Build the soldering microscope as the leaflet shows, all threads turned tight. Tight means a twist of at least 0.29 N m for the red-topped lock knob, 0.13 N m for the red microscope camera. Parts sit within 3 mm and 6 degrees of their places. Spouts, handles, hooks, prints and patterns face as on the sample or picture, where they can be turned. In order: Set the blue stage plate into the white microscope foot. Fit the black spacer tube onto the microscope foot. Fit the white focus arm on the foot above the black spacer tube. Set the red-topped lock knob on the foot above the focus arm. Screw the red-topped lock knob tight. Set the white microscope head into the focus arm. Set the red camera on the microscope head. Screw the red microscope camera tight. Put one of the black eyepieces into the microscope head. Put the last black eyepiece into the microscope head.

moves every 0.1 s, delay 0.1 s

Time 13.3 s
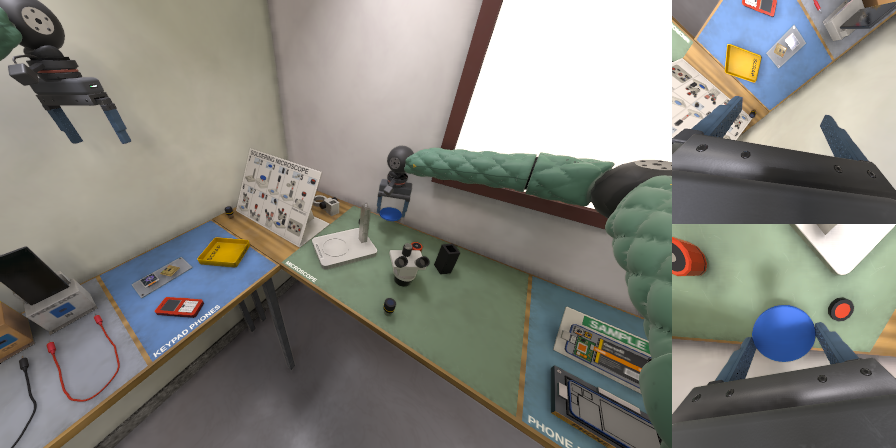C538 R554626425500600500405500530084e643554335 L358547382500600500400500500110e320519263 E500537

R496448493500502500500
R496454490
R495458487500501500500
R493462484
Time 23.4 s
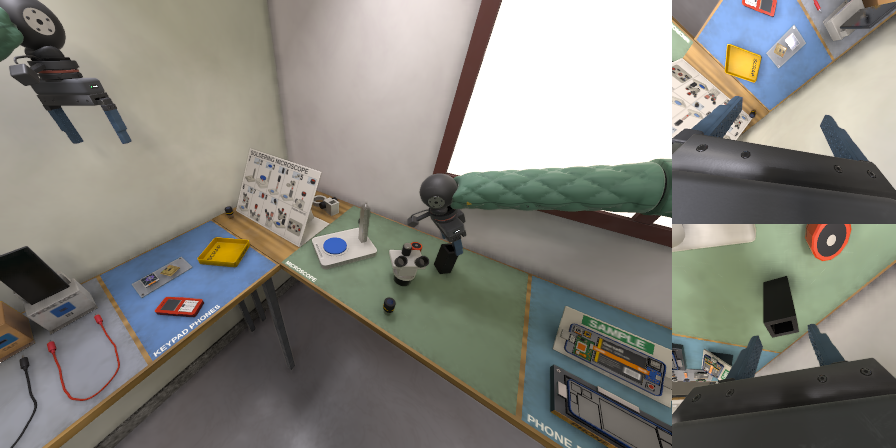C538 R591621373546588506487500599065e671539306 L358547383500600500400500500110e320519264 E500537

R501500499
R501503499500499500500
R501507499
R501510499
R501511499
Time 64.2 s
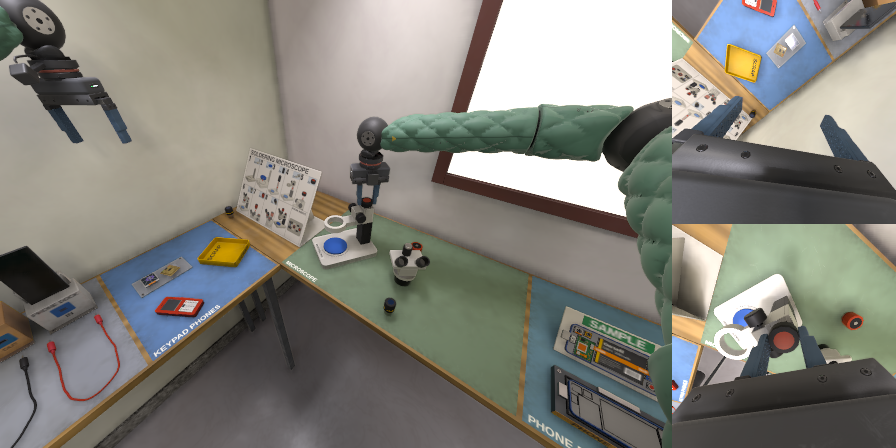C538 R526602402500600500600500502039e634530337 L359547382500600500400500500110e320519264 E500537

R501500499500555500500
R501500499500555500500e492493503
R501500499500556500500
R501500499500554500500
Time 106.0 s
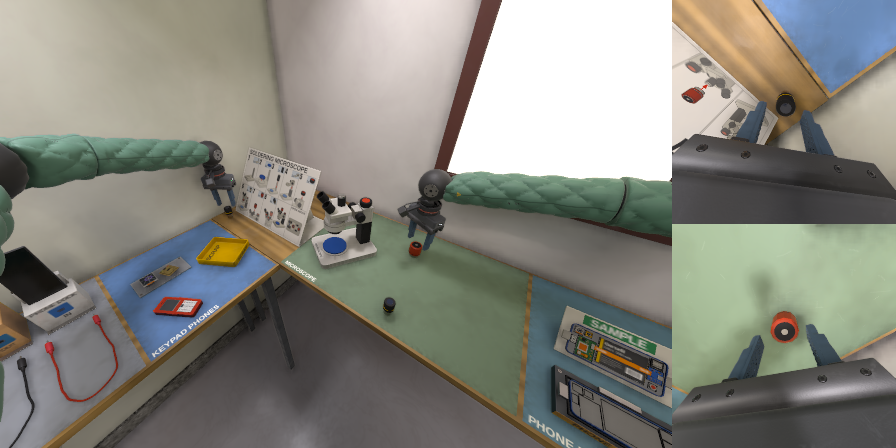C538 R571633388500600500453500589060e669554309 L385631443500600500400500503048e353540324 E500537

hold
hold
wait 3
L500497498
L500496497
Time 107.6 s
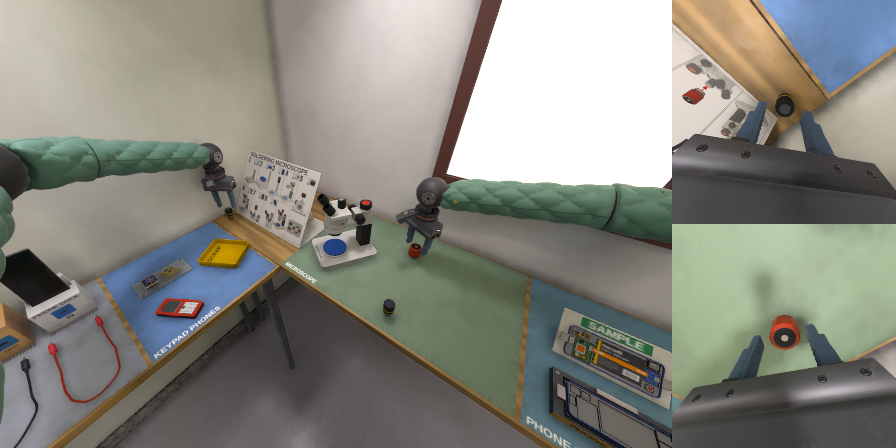C538 R571639388500600500453500589060e668557310 L385633443500600500400500503048e353540324 E500537

R500509498
R500504499
hold
hold
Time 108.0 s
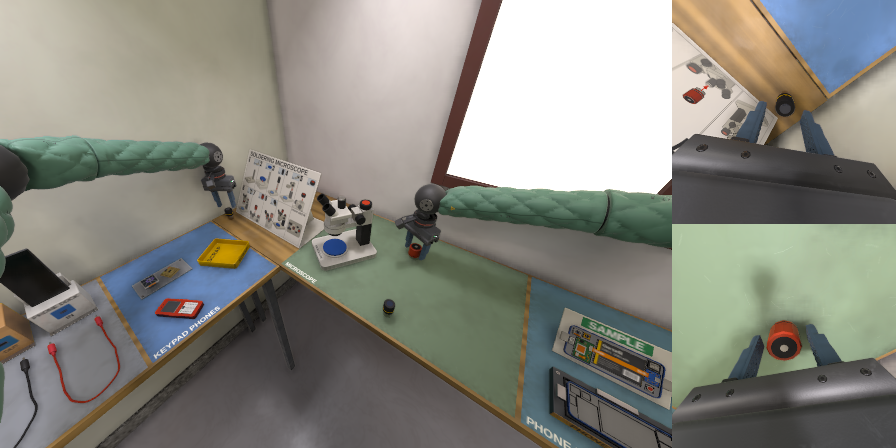C538 R571645388500600500453500589060e668559311 L385633443500600500400500503048e353540324 E500537

R500498499500499500475
hold
hold
hold
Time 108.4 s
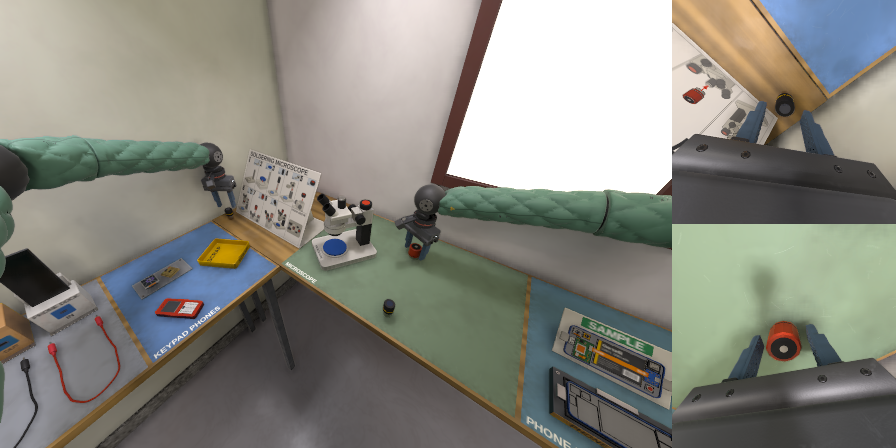C538 R571645388500600500453500588058e668559311 L385633443500600500400500503048e353540324 E500537

hold
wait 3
R501496499
R501491499
R500481499500496501500
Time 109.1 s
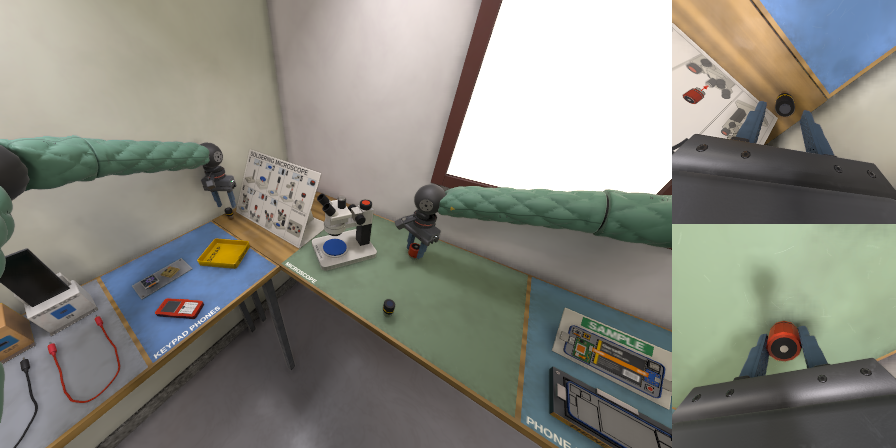C538 R571644388500600500453500588041e668559311 L385633443500600500400500503048e353540324 E500537

R499470499500491500500
R496458499500484500500e495484505
R493450499500479500500e493480507
R488446500500475500500e491480509 L500499499
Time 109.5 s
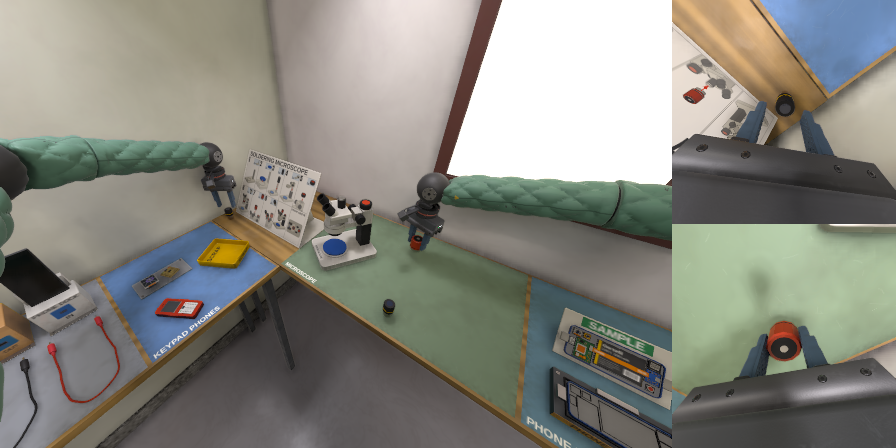C538 R570635388500600500445500583041e668554310 L385633443500600500400500503048e353540324 E500537

R483446501500474500500
R478452501500474500500
R474456502500475500500
R473463502500478500500
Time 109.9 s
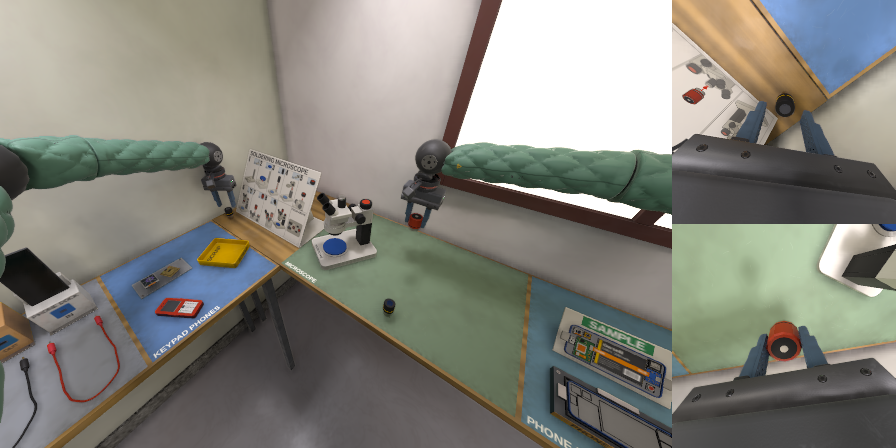C538 R563610388500600500415500553041e665545313 L385632443500600500400500503048e353540324 E500537

R472469502500480500500e476487523
R471473502500482500500e477488522
R472477502500484500500e476491522
R471480502500484500500
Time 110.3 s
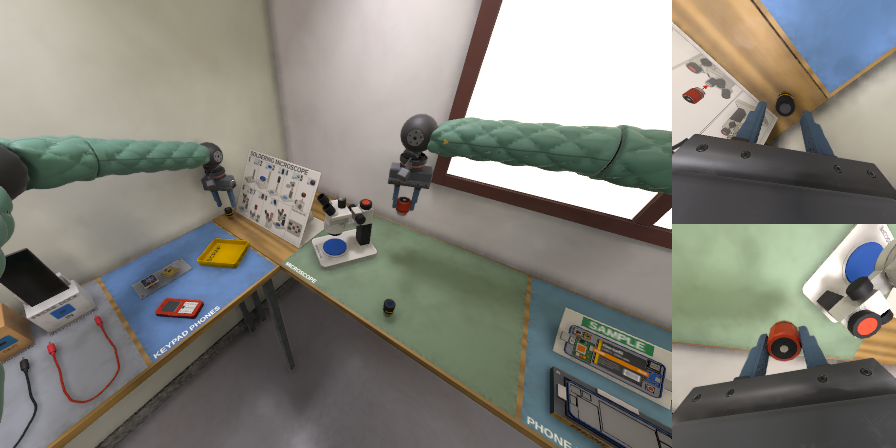C538 R551597389500600500403500525041e657539320 L386633443500600500400500503048e353540324 E500537

R470481502500484500500
R467482503500483500500
R464482503500482501500
R462483503501480501500e466494524
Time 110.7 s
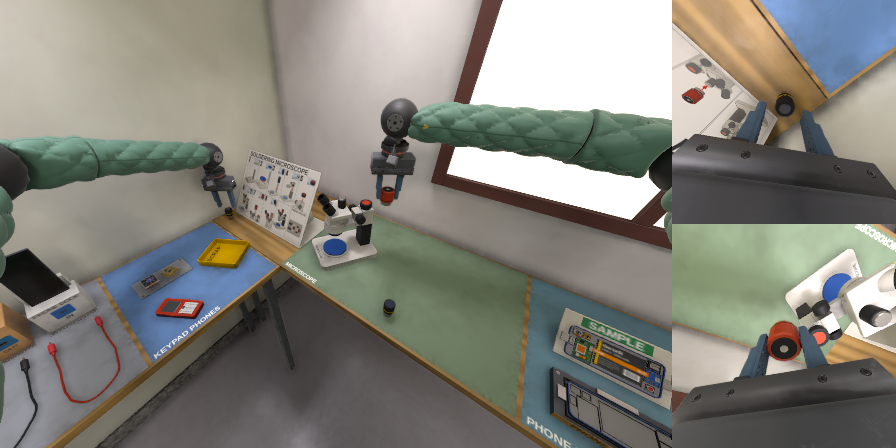C538 R537590391500600500400500499041e647535328 L386633443500600500400500503048e353540324 E500537

R461483503501478500500
R463484502500477500500
R466487502500477500500
R468492503500481500500
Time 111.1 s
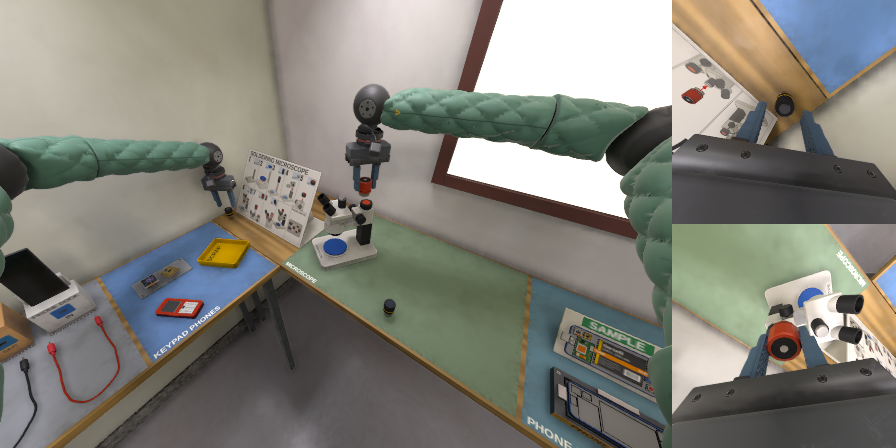C538 R520583392500600500405500468041e634532336 L386633443500600500400500503048e354540324 E500537

R468495503500484501500e467502519
R476503502501488501500
R488509500501493500500
R497508499500496500500
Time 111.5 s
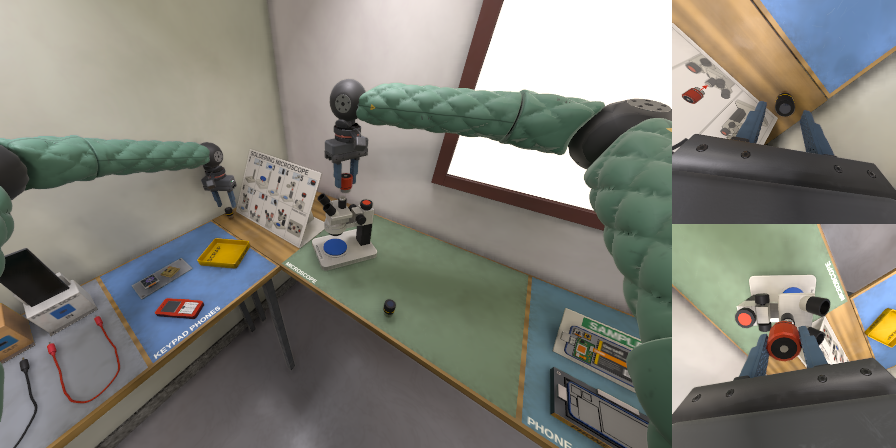C538 R507582394500600500416500445041e624531342 L386633442500600500400500503048e354540324 E500537

R501503499
hold
hold
hold
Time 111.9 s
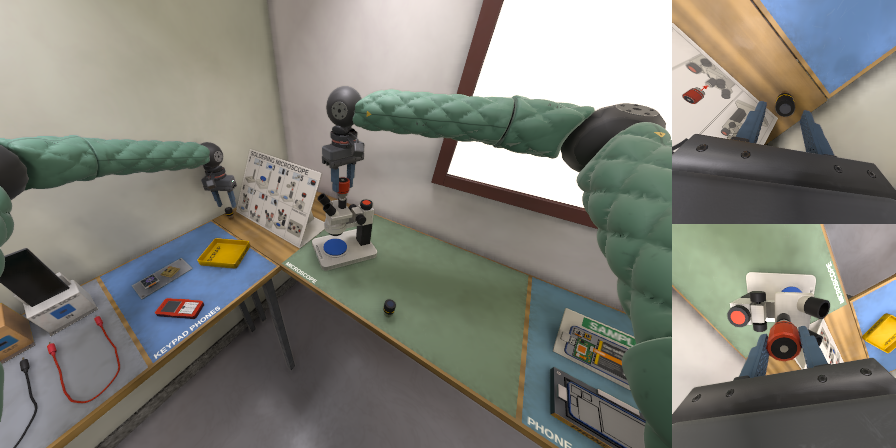C538 R506585394500600500418500442041e623533343 L386633442500600500400500503048e354540324 E500537

hold
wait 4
R501498498
hold
hold
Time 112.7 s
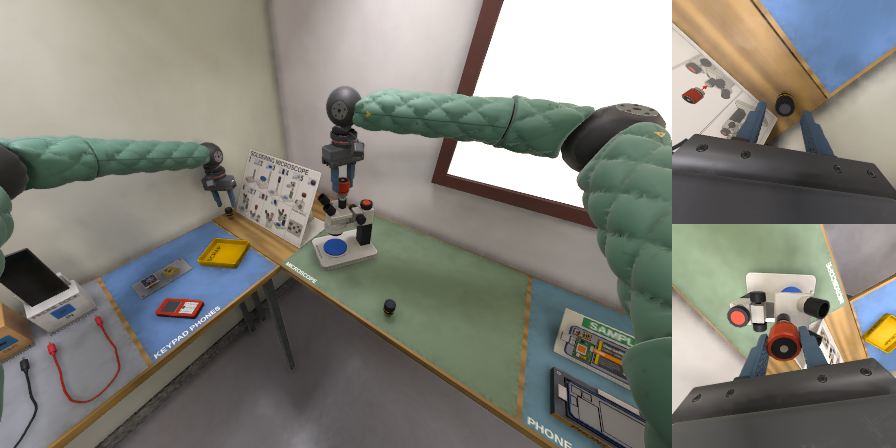C538 R506585394500600500418500442041e623533343 L386633442500600500400500503048e354540324 E500537

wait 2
R501499499
R502501499
R502503499
R501503499
R501503499
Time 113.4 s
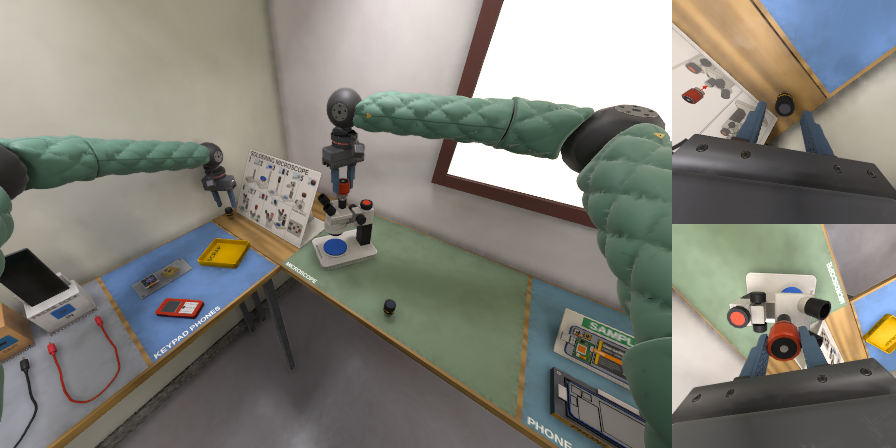C538 R506586394500600500418500442041e623534343 L386633442500600500400500503048e354540324 E500537

R501503498
R501504498
R501502499
R501498499
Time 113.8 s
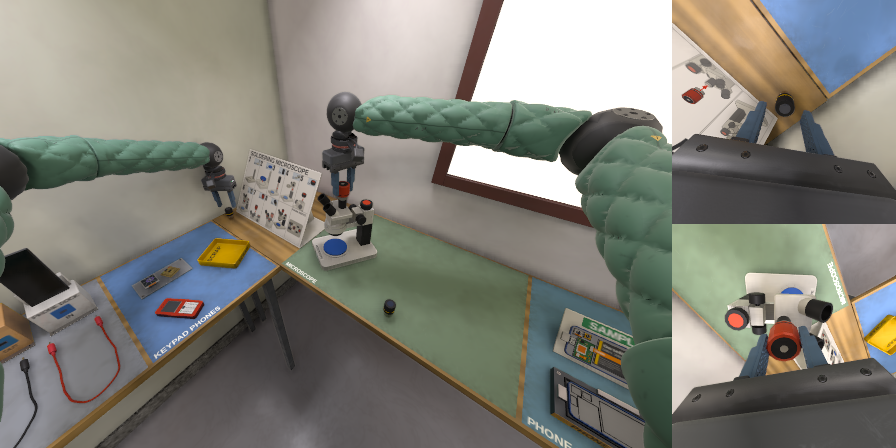C538 R506588394500600500418500442041e623535343 L386633442500600500400500503048e354540324 E500537

hold
hold
hold
L501497498
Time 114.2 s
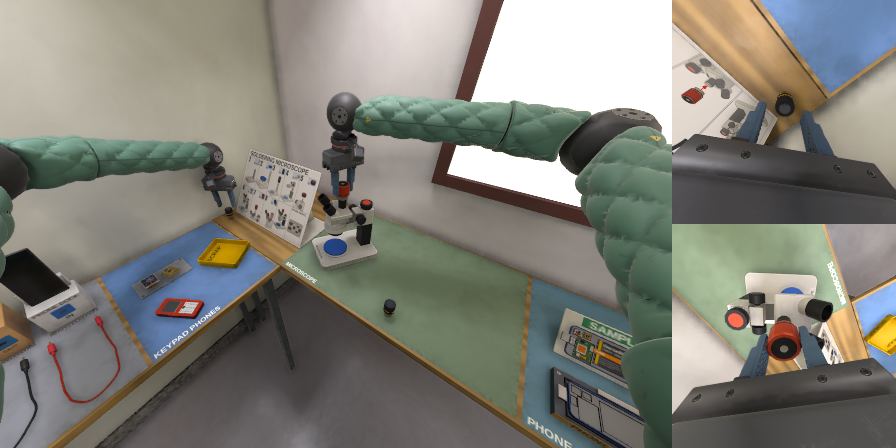C538 R506588394500600500418500442041e623535343 L386633442500600500400500503048e354540324 E500537

hold
hold
R501497499
R501497500
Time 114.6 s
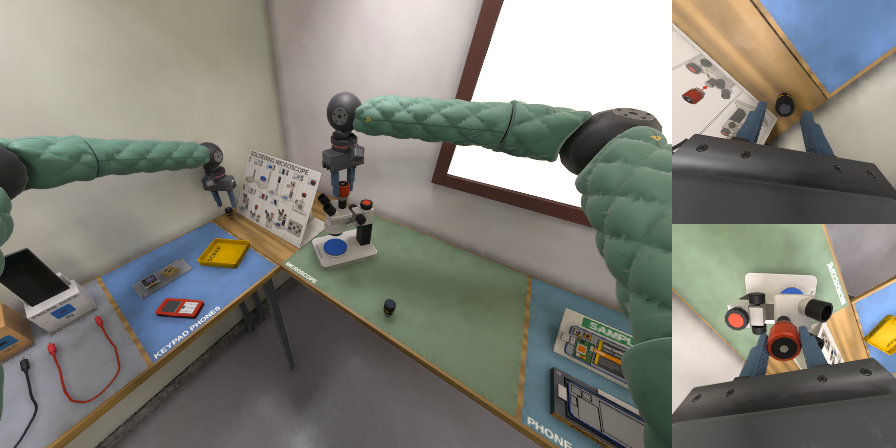C538 R506588394500600500418500442041e623535343 L386633442500600500400500503048e354540324 E500537

R501500500
R501502499
R501502498
R501501498
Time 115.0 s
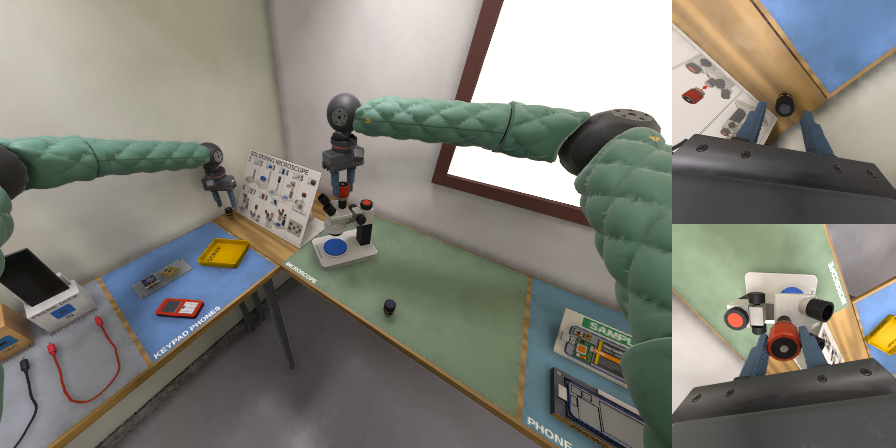C538 R506588394500600500418500442041e623535343 L386633442500600500400500503048e354540324 E500537

hold
R501500499
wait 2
R501500499500511500506
R501500499500524500500
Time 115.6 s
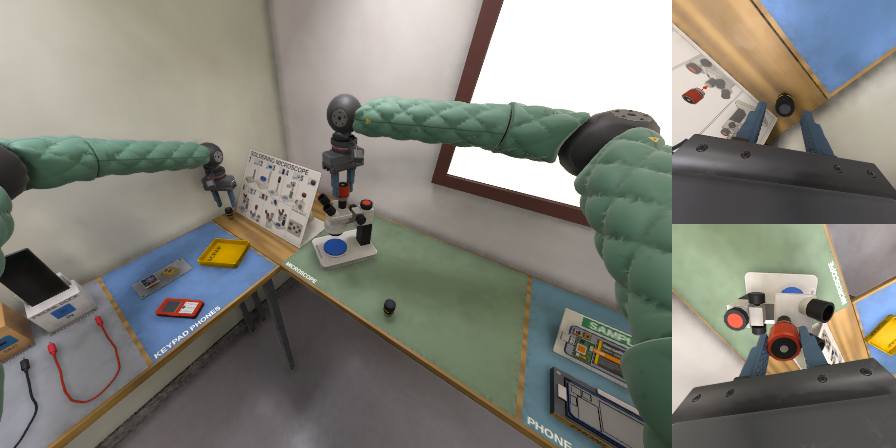C538 R506589394500600500417500444041e623535344 L386633443500600500400500503048e354540324 E500537

R501500499500538500500
R501500499500548500500e494496502
R501500499500553500500
R501500499500554500500
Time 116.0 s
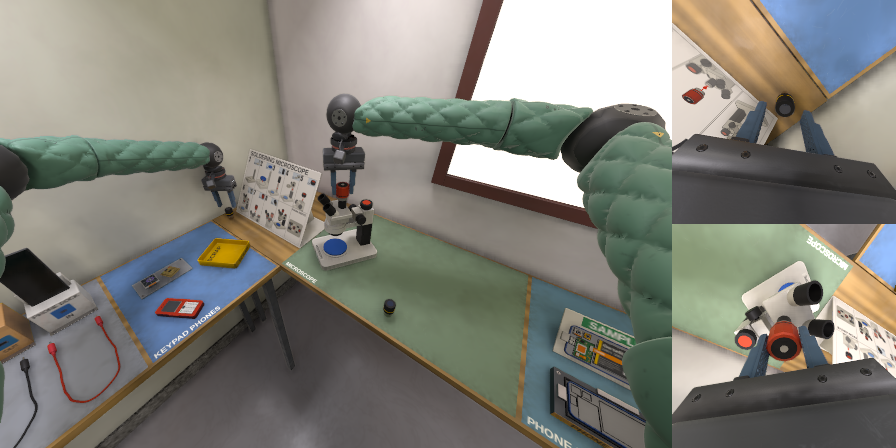C538 R506589394500600500400500490041e623533343 L386633443500600500400500503048e354540324 E500537

R501500499500554500500e494495502
R501500499500554500500
R501500498500554500500
R501500498500554500500e495494501
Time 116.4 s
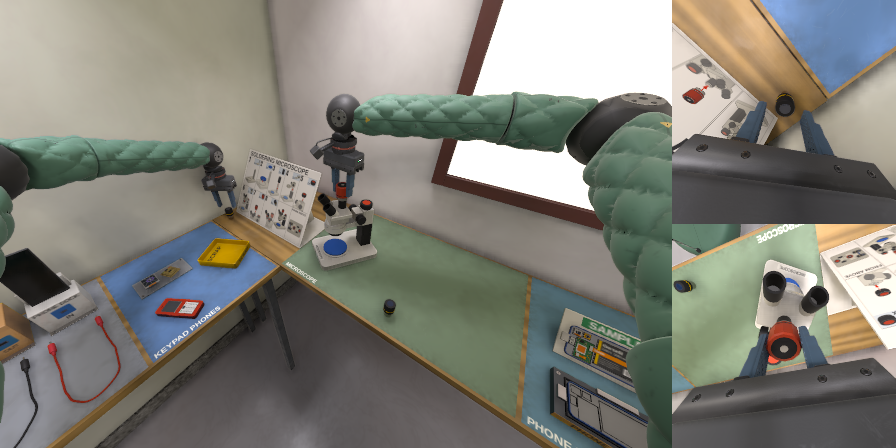C538 R506589394500600500432500573041e622529343 L386633443500600500400500503048e354540324 E500537

R501500498500553500500
R501500498500552500500
R501500499500553500500e493495502
R501500499500554500500
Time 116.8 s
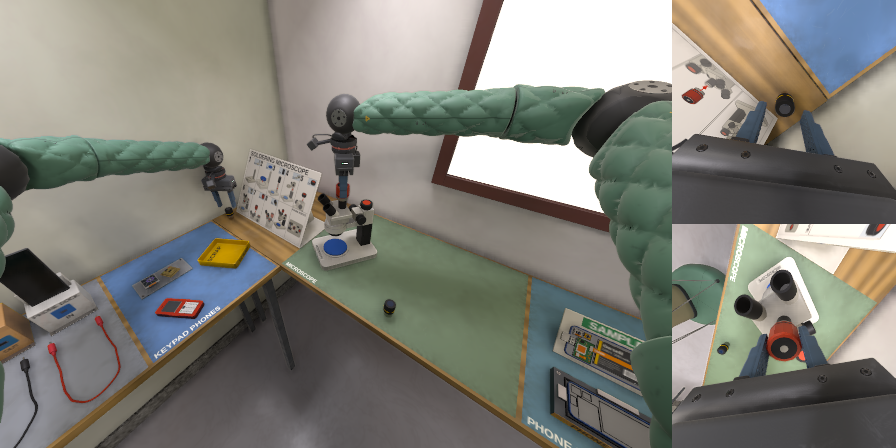C538 R506589394500600500495500600041e622525342 L386633443500600500400500503048e354540324 E500537

R501500499500553500500e493492501
R501500498500551500500
R501500498501538500500
R501499499500525500500
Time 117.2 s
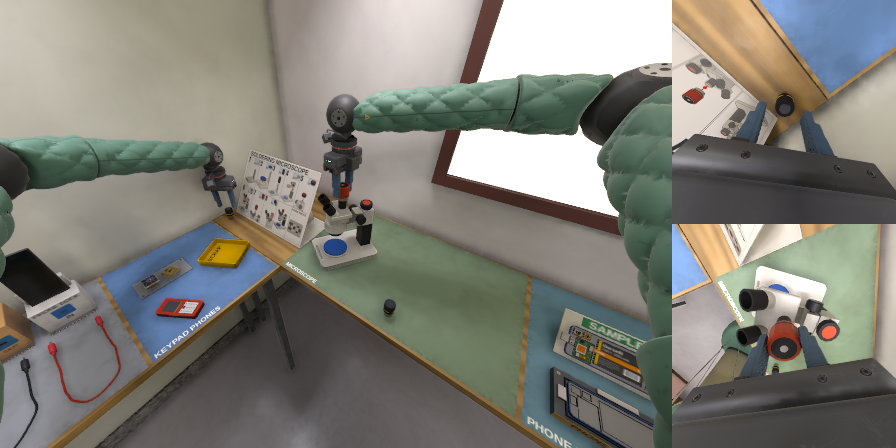C538 R506589394500600500573500569041e621519341 L386633443500600500400500503048e354540324 E500537

R501500499500519500500
R501499498501517500500
R501499498500518500500
R501500499500520500500e492498503
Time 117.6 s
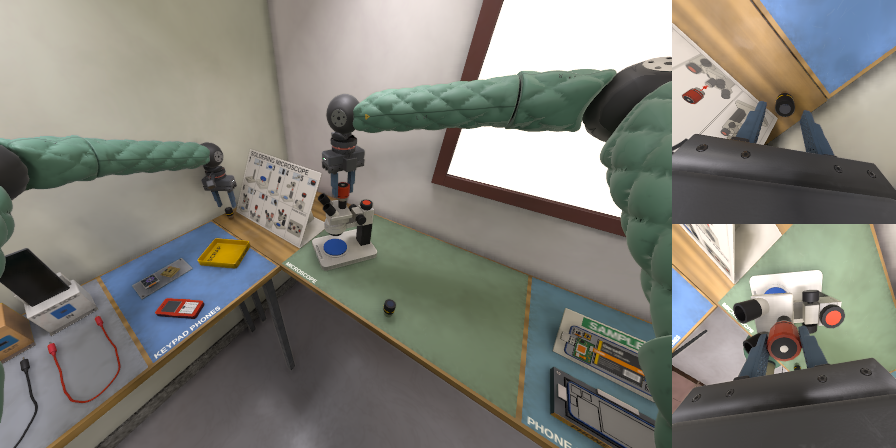C538 R506589394500600500590500545041e621518340 L386633443500600500400500503048e354540324 E500537

R501499499501532500500
R501499499501545500500
R501499499500552500500e491491501
R501499499500554500500
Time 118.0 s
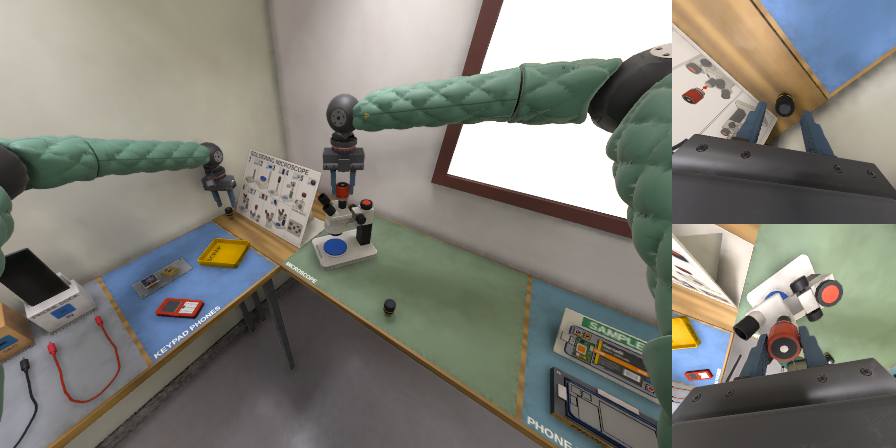C538 R506589394500600500600500491041e620514339 L386633443500600500400500503048e354540324 E500537

R501499499501554500500
R501499499500553500500e490489500
R501499499500552500500
R501499499501551500500
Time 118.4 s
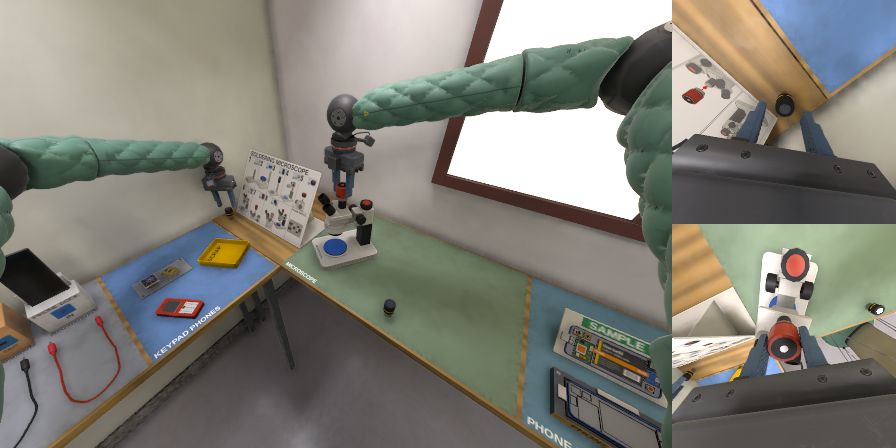C538 R506589394500600500563500422041e617507337 L386633443500600500400500503048e354540324 E500537

R501499499500543500500
R501499499500530500500
R501499499500516500500
hold
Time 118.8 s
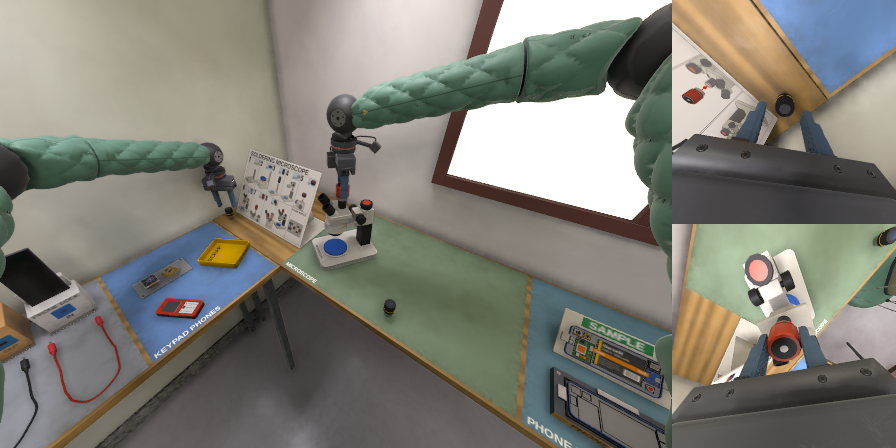C538 R506589394500600500512500401041e615501336 L386633443500600500400500503048e354540324 E500537

hold
R501500499500489500510
R501500498500476500509e497511507
R502500498500463500500
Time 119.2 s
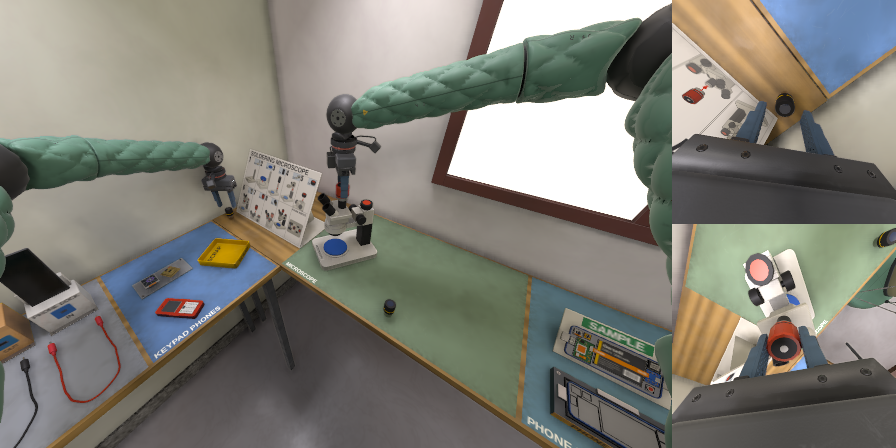C538 R506589394500600500521500402041e615502336 L386633443500600500400500503048e354540324 E500537

R501500498500453500500
R501498499500449500500
R501498499500449500500
R501498499501449500500e499519509
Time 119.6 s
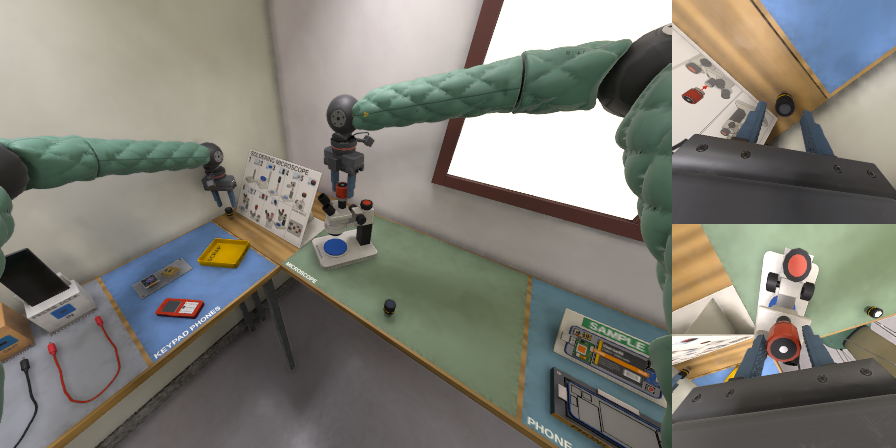C538 R506589394500600500578500438050e618508337 L386633442500600500400500503048e354540324 E500537

R501499498500448500500
R501498498500449500500
R502500499500449500500e499518507
R502499499500449500500
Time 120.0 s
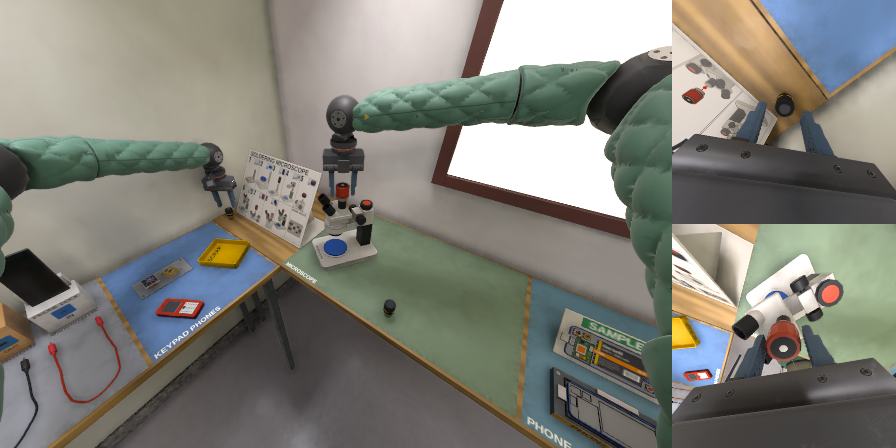C538 R506589394500600500599500511050e620515339 L386633442500600500400500503048e354540324 E500537

R501499499500448500500
R501498499500449500500
R501498499500449500500e497516507
R501499499500449500500
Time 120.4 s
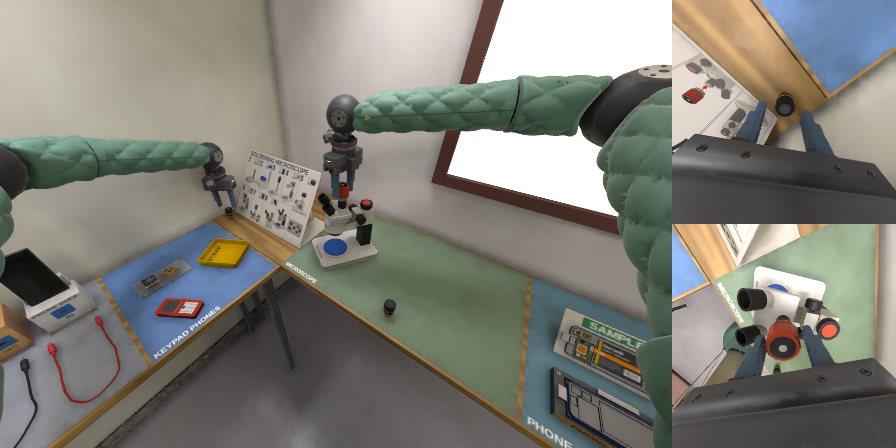C538 R506589394501600500563500578050e621520340 L386633442500600500400500503048e354540324 E500537

R501499498500448500500
R501499498500448500500e497516506
R501498499500448500500
R501498499500448500500
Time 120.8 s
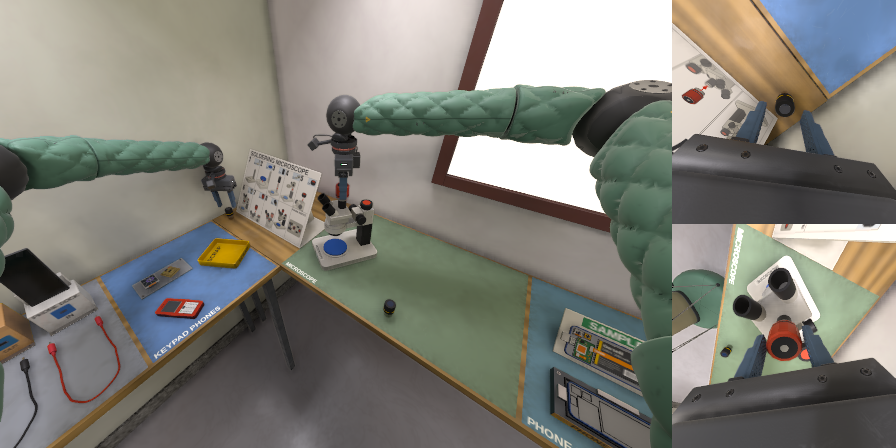C538 R506589394500600501490500600050e622525341 L386633442500600500400500503048e354540324 E500537

R501499499500449500500e496514506
R501499499500448500500
R501499499500448500500
R501499499500448500500e495512505
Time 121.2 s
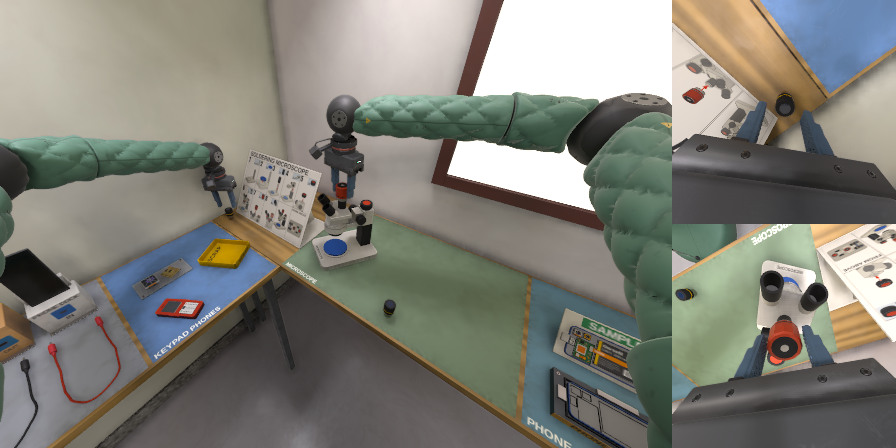C538 R506589394500600501424500565050e623529342 L386633442500600500400500503048e354540324 E500537

R501498499500448500500
R501498498500449500500
R501499498500448500500
R501499499500447499500e493512506
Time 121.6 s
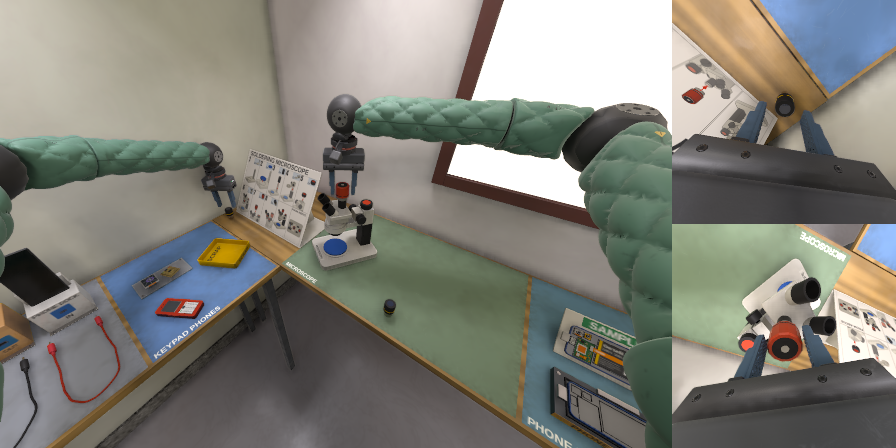C538 R506589394500600501400500492050e623533343 L386633442500600500400500503048e354540324 E500537

R501499499500450499500
R501498499500459500500
R501499499500473500487
R501499499500496500500e495503503
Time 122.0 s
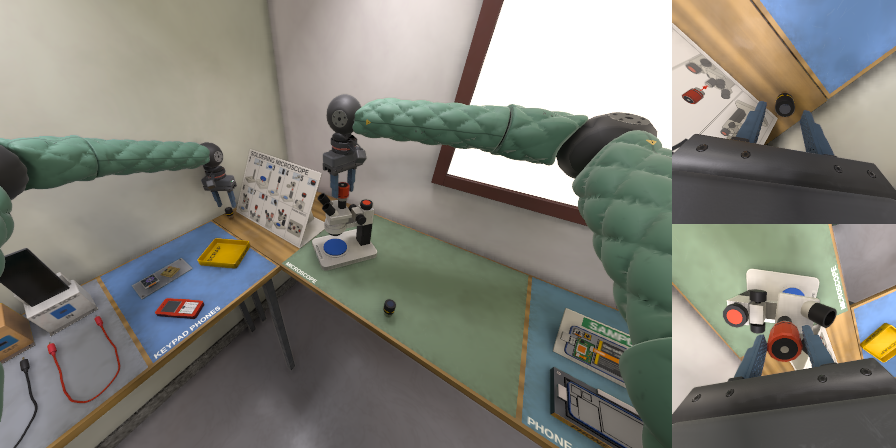C538 R506589394500600500427500432050e623537344 L386633442500600500400500503048e354540324 E500537

R501498498500519500500e493498503
R501498498500538500500
R501498499500550501500
R501498499500556501500e494495502
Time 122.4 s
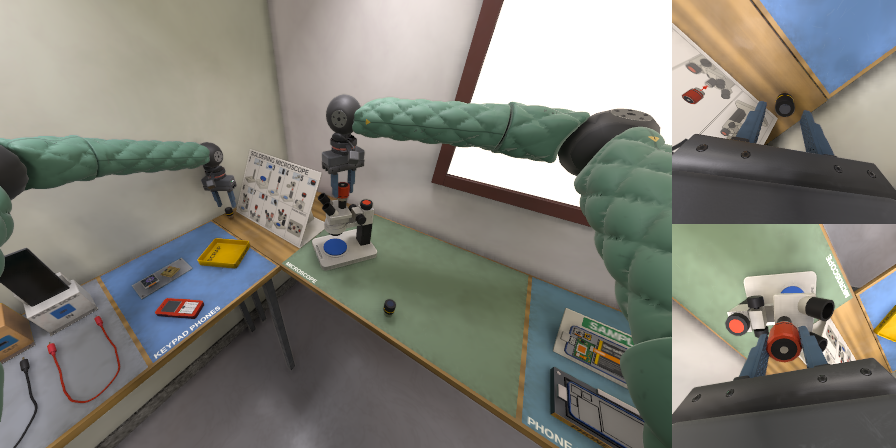C538 R506589394501600500408501462041e623535344 L386633442500600500400500503048e354540324 E500537

R501498499500555500500
R501499499500555500500
R501499499501555501500e496496501
R502499499501555501500
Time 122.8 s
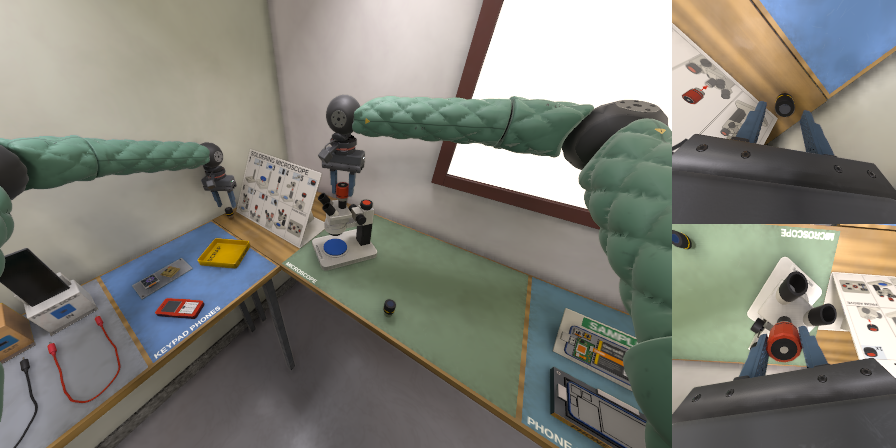C538 R506589394501600500410501543041e623532343 L386633442500600500400500503048e354540324 E500537

R502499499501556500500
R501499499501556500500e493494502
R501499499501555500500
R501499499501555500500e493492501
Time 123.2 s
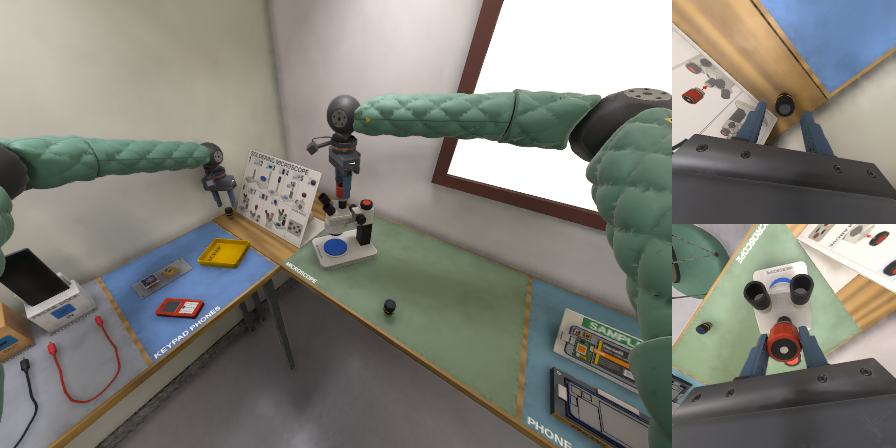C538 R506589394500600500471500596041e622528342 L386633442500600500400500503048e354540324 E500537

R502499499501556500500
R502499499501556500500
R501499499501555499500e491490502
R501499499500556499500
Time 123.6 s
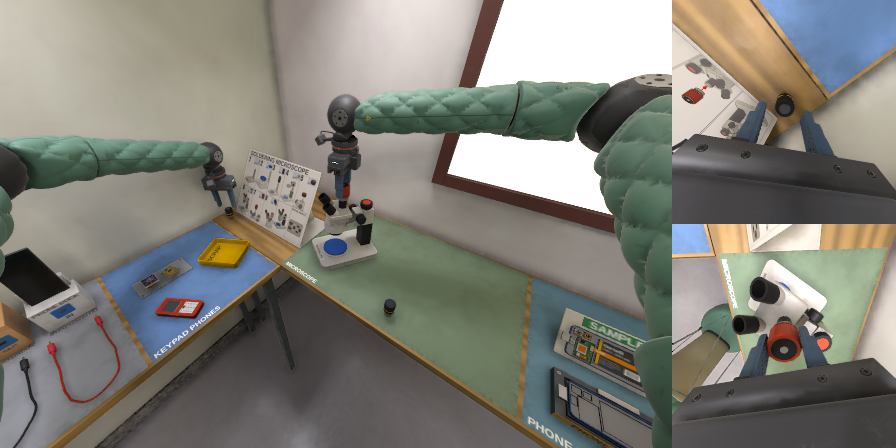C538 R506589394499600500551500586041e622523341 L386633442500600500400500503048e354540324 E500537

R501499499501556499500
R502499499501556499500e490490501
R502499499501555499500
R501499499501557499500e489488501
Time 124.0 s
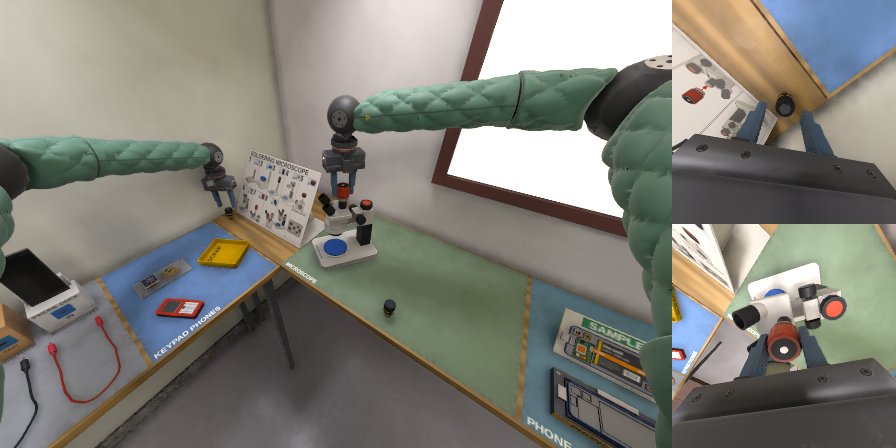C538 R506589394499600500598501519041e621517340 L386633442500600500400500503048e354540324 E500537

R501499499500555499500
R501499499500555499500e488486500
R502499499500556499500
R502499499500555499500
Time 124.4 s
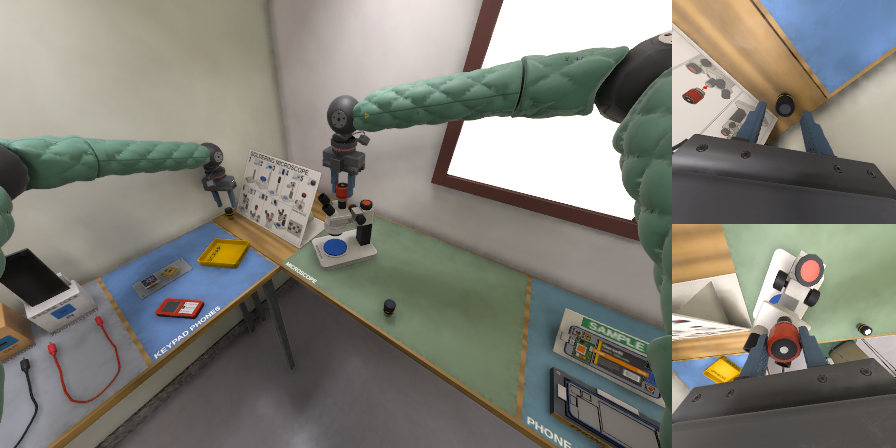C538 R506589394499600500585501448041e618510338 L386633443500600500400500503048e354540324 E500537

R501499499500555499500
R501499499500545499500
R501499498500531500500
R502499499500516500500e491498503
